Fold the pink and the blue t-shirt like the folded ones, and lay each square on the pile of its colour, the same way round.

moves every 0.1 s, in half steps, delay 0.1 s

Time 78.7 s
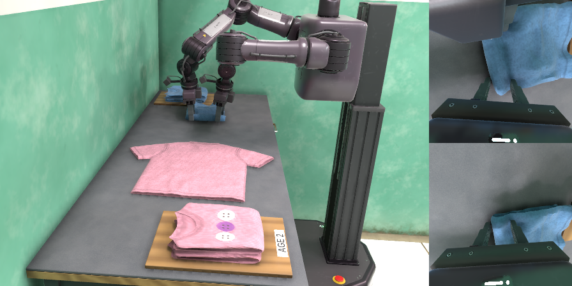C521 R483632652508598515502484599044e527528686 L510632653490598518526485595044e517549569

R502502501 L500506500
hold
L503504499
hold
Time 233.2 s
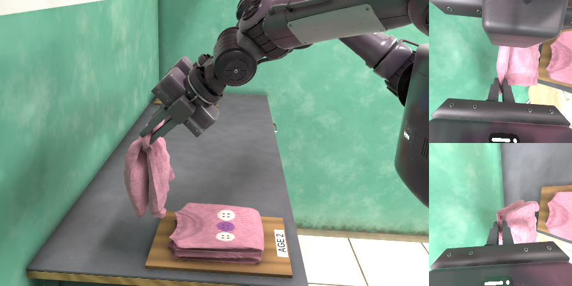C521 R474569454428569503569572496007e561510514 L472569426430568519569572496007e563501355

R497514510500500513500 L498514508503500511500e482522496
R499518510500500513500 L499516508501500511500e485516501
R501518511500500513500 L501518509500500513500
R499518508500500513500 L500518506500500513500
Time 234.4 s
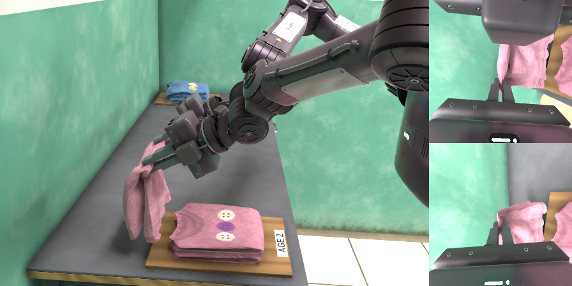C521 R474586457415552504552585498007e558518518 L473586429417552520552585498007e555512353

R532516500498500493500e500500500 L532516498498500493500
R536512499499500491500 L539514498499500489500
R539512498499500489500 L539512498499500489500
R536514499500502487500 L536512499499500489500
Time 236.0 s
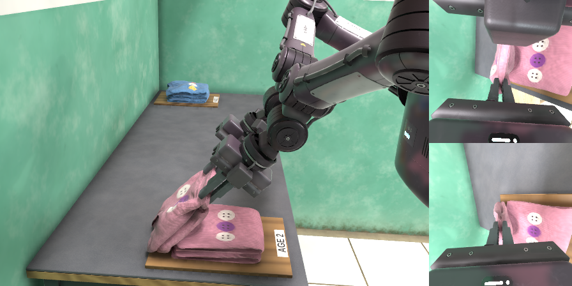C521 R502600455436577503577564497007e559518520 L501600428437576518577564496007e556511351

R532520498499500489500 L530518499500500487500
R530520499500500487500 L530520497499500489500e499502502
R527520500500500487500 L528520498499500489500
R528520498499500489500 L527520500499502489500
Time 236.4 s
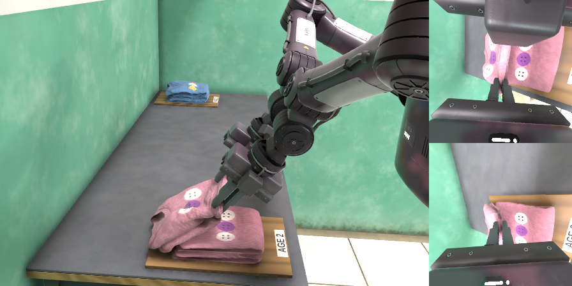C521 R509606455444583503583556496007e558520520 L508606427445582518582556496007e556513351

R528520498499500489500 L528520498499500489500
R526520498499500489500 L526520498499500489500
R525520500499500489500e497504497 L525518500499500489500
R525520500499500489500 L525518500499500489500
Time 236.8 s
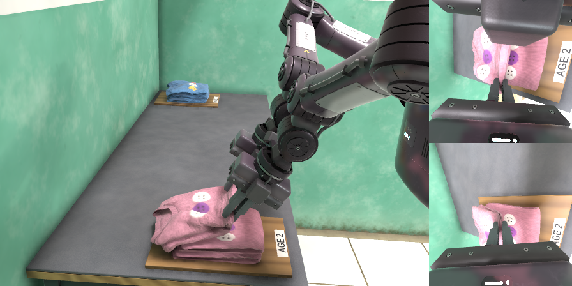C521 R514610455450586502586550496007e557522520 L513610427451585518586550496007e555514351

R523518499499500489500 L525518500499500489500
R523516501501500492500 L523518499499500489500
R521516500501500492500 L520516498499500491500
R521516499499500491500 L520516498501500492500
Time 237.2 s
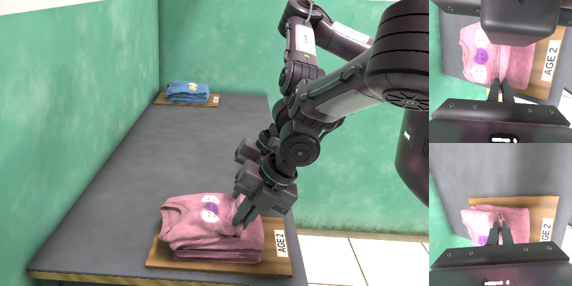C521 R519615454457590502590543496007e557523520 L518615427459589517590543496007e554516351

R519516500499500491500 L520516498501500492500
R517514499501500492500 L519514500499500491500
R517512499501500492500 L517512499498500493500
R515512500500500494500 L515510499500500494500e499500504
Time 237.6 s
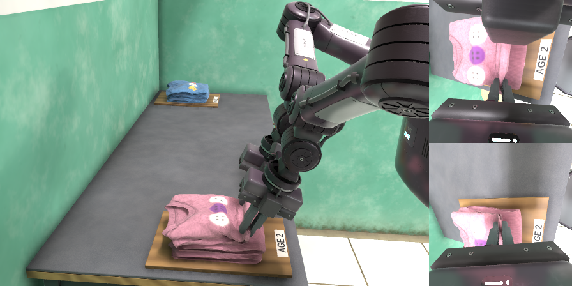C521 R523618454463593502593537496007e556525520 L522618427464592517593537496007e553518351

R513510500499500496500 L515510500500500494500
R510506501499500496500 L508506501
hold
L503500499
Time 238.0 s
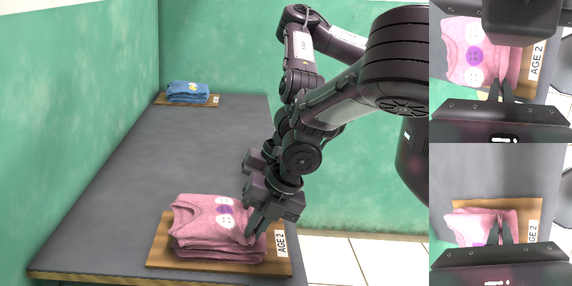C521 R525620454466594501594534496007e556526520 L524620427467593517594534496007e552517352

hold
hold
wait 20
R504500499 L504500499
R509500499502502501500 L507500498501502498500
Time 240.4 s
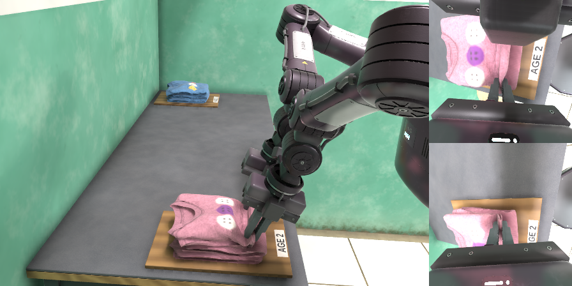C521 R525620454466594501594534496007e556526520 L524620427467593517594534496007e552517352

R511500499 L509502497
R509500499 L509502499
L508500501
hold
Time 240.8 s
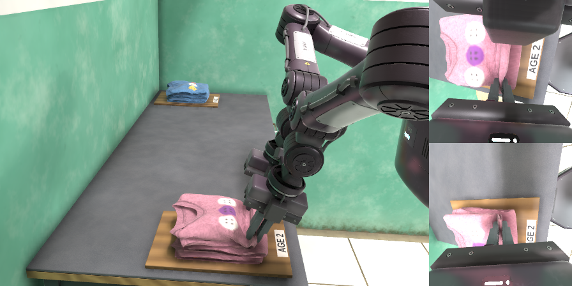C521 R526621454466594502594534495007e555526519 L525621426467593518594534495007e553518351

hold
R502500501
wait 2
R504498501499500502515 L502500501499498502515
hold
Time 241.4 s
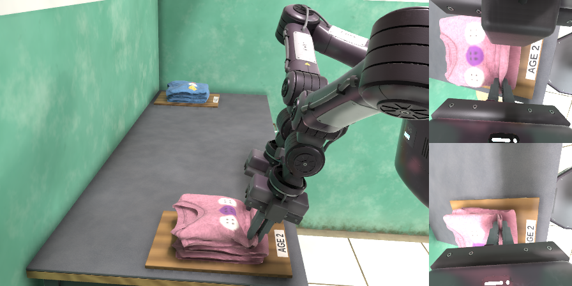C521 R526621454465594502594535495007e555526519 L525621427467593517594534495007e552518351

R506498502 L506498500
R508498501499500497500 L509498499
R511498499500500494500 L511498499501500496500
R513498500499500491500 L513498500501500492500
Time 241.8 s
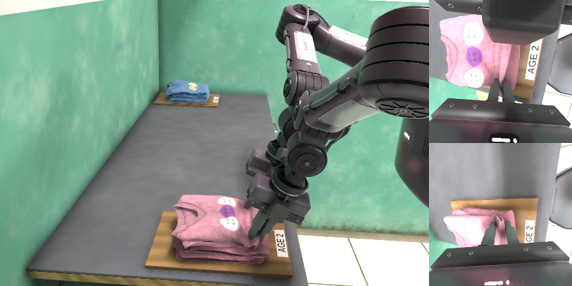C521 R528621454466594502594534495022e556526520 L526621426467593517594535496007e553518351

R515496499499500489500 L517498499500500487500
R517496499500500487500 L516496501500500487500
R518498497500500487500 L516496501500500487500
R520498498498500487500 L519498500499500485500
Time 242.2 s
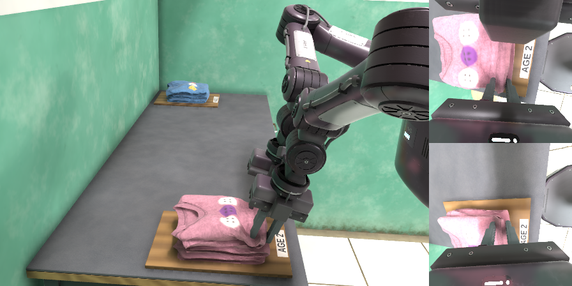C521 R531620454475597501597525495022e556526521 L529620426475595517596526496022e553518350

R521498500498500487500e504492501 L520498498499500485500
R521498500500500487500e503484497 L520498498500500487500
R520496498499498489500e504484495 L519496500499500489500
R517492499499500489500e505486497 L517492499499500491500
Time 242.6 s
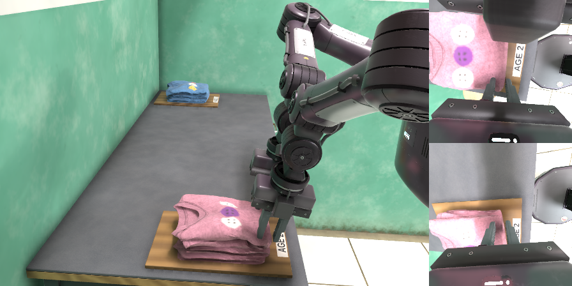C521 R534620454483599501598517495022e557524521 L533620426484597517599517496022e553518349

R515486500501500492500e504488499 L515486500500500494500
R515480500 L515480500499500496500
R511470499501500498500 L511470499
R506462500e515472500 L508462501
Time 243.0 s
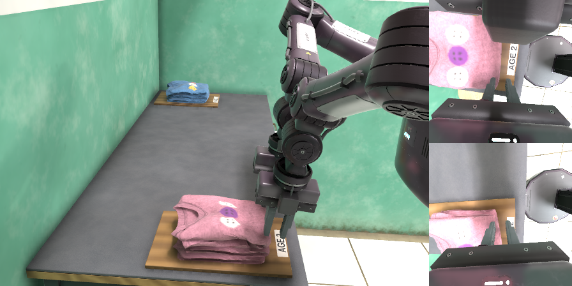C521 R538616454489599501599511495022e558521521 L536617426490598516599511496022e555516348

R504456499e521456499 L506456500
R504454499e521462500 L503456499
R503470499 L500470500
L502490501501500498500
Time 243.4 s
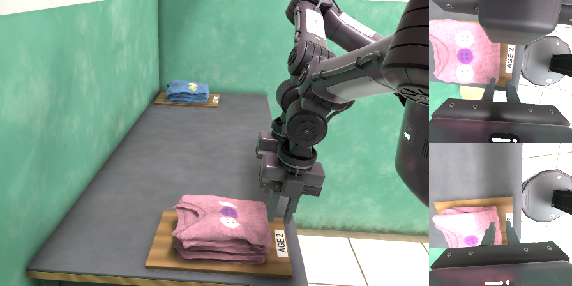C521 R538607454489599501599511495022e562513521 L537608426490598516599511496022e558513347

hold
hold
R503488503499500502514 L503488499499500504514
R506476506499500504529 L506476496498500506529
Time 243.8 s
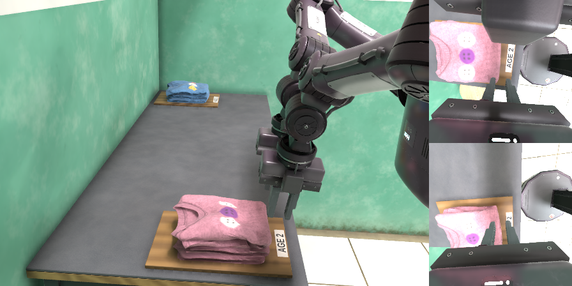C521 R538607454489599501599511495022e563513521 L537607426490598516599511496022e558512346

R508468507498500506500 L506468494498500506500e516480495
R508464509498500508540 L507466492498500506540e519478493
R507462511499500508535e529472514 L506462489498500508540
R506458513499500508535e537462510 L506458487497500510540
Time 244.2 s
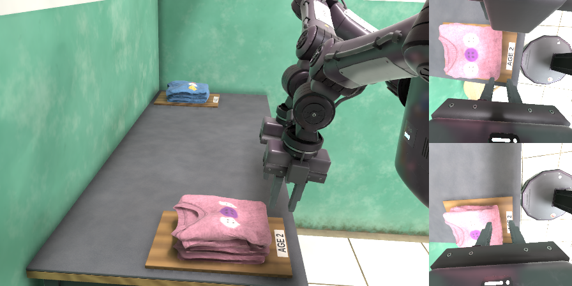C521 R539600455485599499599515495052e568509525 L537600424485598515599515495041e563508344

R508456513499498508500e537470516 L507454485497500510531
R510454514499498510521e533480521 L509454484497500510531
R511454518499500510500 L510456482497500510500
R510456520499500510515 L509456480497498510516
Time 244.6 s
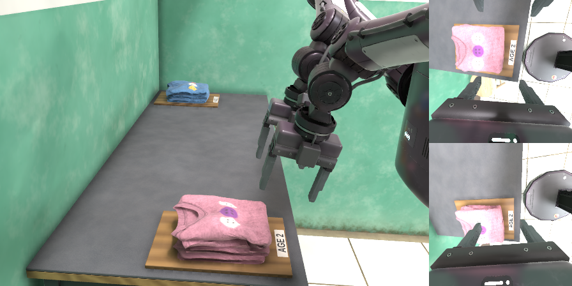C521 R540591458478598499598522496093e574504528 L539591421479597513597522495092e567504342

R510458520499500508500e541482522 L509458478497498510500
R512458521499500508500e551476517 L509458478497500510500
R512462521501500509500e546484519 L509462478497500510500
R510466520499500508500e533496521 L509466480498498508500
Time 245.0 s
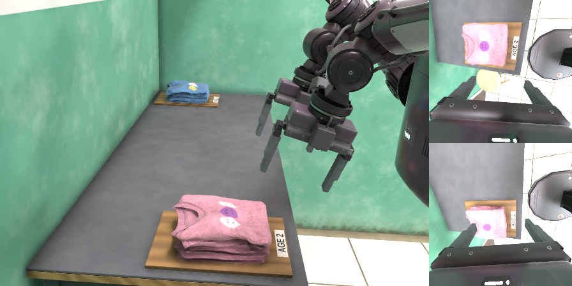C521 R542582463471596498596528495108e584500534 L540582417472595511596529495108e574501337

R508470520500500506500e527500521 L508470482498498506500
R507476517500500506500 L507476485498500506500
R506488508 L505486491
hold
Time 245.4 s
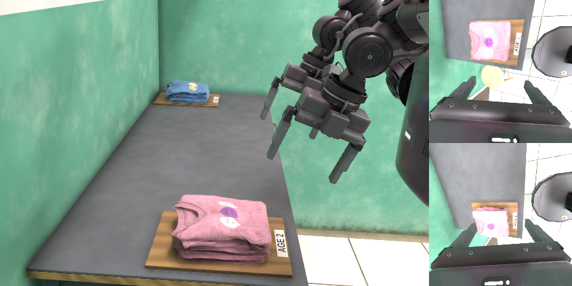C521 R544575467466594497594534496108e592500539 L542575412466594509594534495108e580500334

L501500498
hold
R502498501
hold
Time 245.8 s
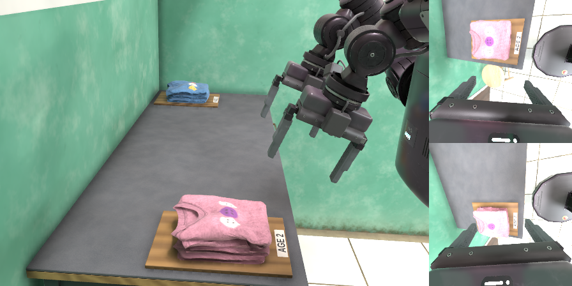C521 R544575467466594498594534496108e592500538 L542575412466594509594534495108e580500333

hold
hold
hold
hold
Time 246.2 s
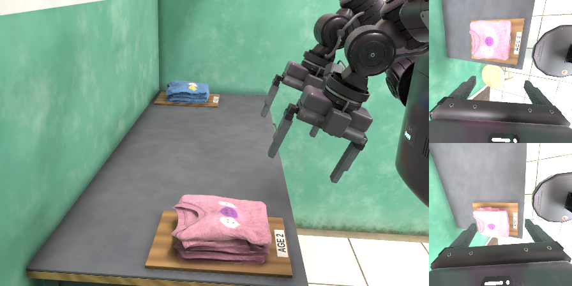C521 R544575467466594498594534496108e592500539 L542575412466594509594534495108e580500333

hold
hold
hold
hold
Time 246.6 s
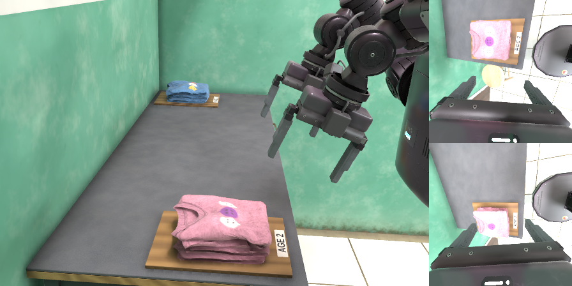C521 R544575467466594498594534496108e592500539 L542575412466594509594534495108e580500333

done
